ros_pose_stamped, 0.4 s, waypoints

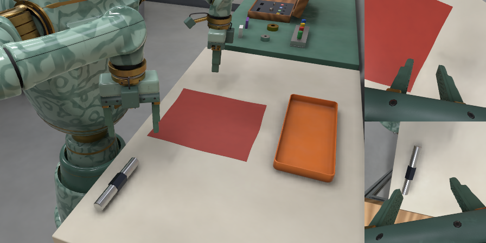R 383 -242 159, 0 0 -100, 81 59 0, 81. L 393 185 120, 0 1 -100, -28 96 1, 40. Base. Camera 739 -704 591, -37 72 -59, 89 46 0
right_pose: {position: {x: 0.3834, y: -0.2418, z: 0.1595}, orientation: {x: 0.454, y: 0.891, z: -0.003, w: 0.000}}
right_gripper: {position: 0.0810}
left_pose: {position: {x: 0.3925, y: 0.1847, z: 0.1199}, orientation: {x: 0.143, y: -0.990, z: -0.004, w: 0.001}}
left_gripper: {position: 0.0402}
base: {forward: 0.0000, left: 0.0000, turn_left: 0.000}

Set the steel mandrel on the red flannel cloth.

right_pose: {position: {x: 0.3531, y: -0.2757, z: 0.0782}, orientation: {x: 0.659, y: 0.752, z: -0.002, w: -0.001}}
right_gripper: {position: 0.0710}
left_pose: {position: {x: 0.3864, y: 0.1846, z: 0.1094}, orientation: {x: 0.151, y: -0.988, z: -0.004, w: 0.003}}
base: {forward: 0.0002, left: 0.0002, turn_left: 0.000}
